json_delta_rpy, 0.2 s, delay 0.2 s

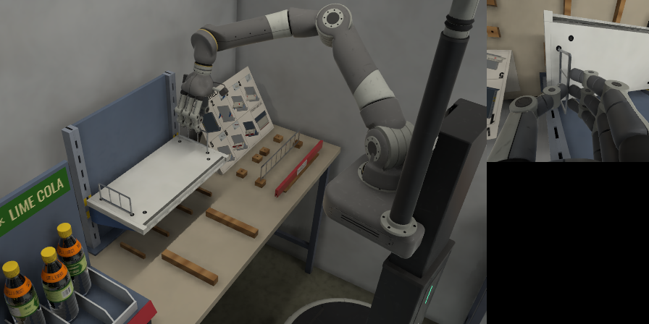R 688 138 304, -2 29 -96, -16 94 29, 0, tips 0 -12 176, 30 11 178, 0 11 178, -30 10 178. Base. Camera -325 1101 1159, 51 -63 -59, -76 -65 3

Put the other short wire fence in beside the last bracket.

{"arm": {"position": {"x": 0.0, "y": -0.8, "z": -4.4}, "index": {"index_x": 0.0, "index_y": -1.2, "index_z": -1.1}}}
